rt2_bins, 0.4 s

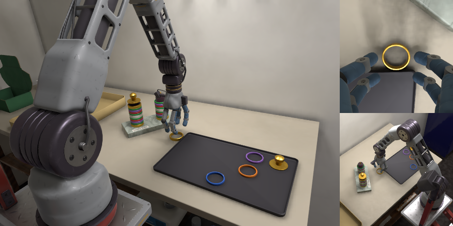R 777 33 54, 0 0 -100, 100 -2 0, 54, tips 19 -35 146, 18 35 146, -18 35 146, -18 -35 146. Base. Camera 60 -411 524, 75 49 -44, 52 -85 -7

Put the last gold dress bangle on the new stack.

0 127 128 121 128 128 128 145 128 128 128 128 128 128 128 128 128 128 128 128 128 128 128
